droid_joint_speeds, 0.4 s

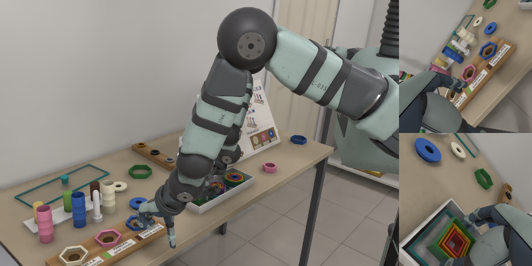R joints 95 6 27 97 46 34 32, 489 -187 32, 1 1 -100, 87 -49 0, 50, tips 13 6 105, 20 69 105, 5 69 105, -9 36 46. L joints 121 14 -3 110 -22 16 -46, 500 196 146, -1 -1 -100, -86 51 0, 81, tips 12 9 104, 20 -87 105, 5 -88 105, -8 -34 55. Torso joints 804. Base. Camera 279 875 681, 19 -91 -38, -97 -22 5

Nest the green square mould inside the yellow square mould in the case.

[-0.04, -0.01, -0.01, -0.03, -0.03, 0.02, -0.01, 0.56, 0.000, 0.000, 0.000, 0.000, 0.000, 0.000, 0.000, 0.000, 0.000, 0.000, 0.000, 0.000, 0.00, 0.00, 0.00, 0.00, 0.00, 0.00, 0.00, 0.00, 0.000, 0.000, 0.000, 0.000, 0.000, 0.000, 0.000, 0.000, 0.000, 0.000, 0.000, 0.000, 0.000, 0.000, 0.000, 0.000]
